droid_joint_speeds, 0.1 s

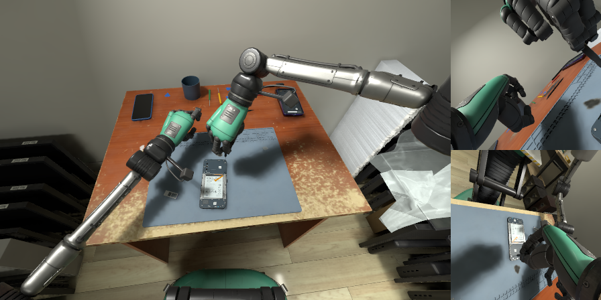R joints 92 25 -93 81 119 -78 -96, 462 -5 850, 11 5 -99, -81 59 -6, 0, tips 13 38 125, 21 48 122, 4 54 123, -9 33 67, -19 34 62. L joints 13 29 -27 104 -3 -8 23, 582 94 824, 73 -26 -63, -52 38 -76, 10, tips 17 -29 107, 18 -65 108, 6 -43 74, -10 -40 66, -21 -40 60. Torso joints 217. Base. Head 0 44. Camera 148 0 1258, 60 0 -80, 0 -100 0

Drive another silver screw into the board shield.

[-0.02, -0.43, 0.04, -0.53, -0.13, -0.79, -1.17, 1.00, 0.000, 0.000, 0.000, 0.000, 0.000, 0.000, 0.000, 0.000, 0.000, 0.000, 0.000, 0.000, 0.000, 0.000, 0.000, 0.00, 0.00, 0.00, 0.00, 0.00, 0.00, 0.00, 0.89, 0.000, 0.000, 0.000, 0.000, 0.000, 0.000, 0.000, 0.000, 0.000, 0.000, 0.000, 0.000, 0.000, 0.000, 0.000, 0.000, 0.000, 0.000, 0.00, 0.00, 0.00]
